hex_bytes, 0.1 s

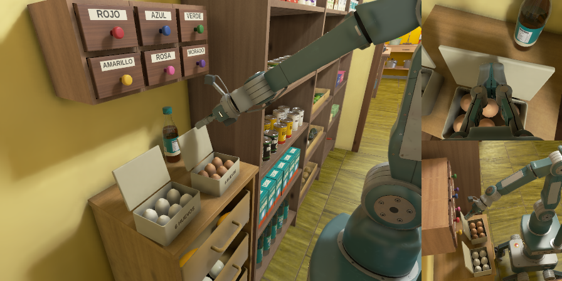R -43 251 651, -81 54 22, 26 0 97, 0. Camera 429, -2 42 91, 100 4 0

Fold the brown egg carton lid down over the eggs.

80E8188AC800800800FF7
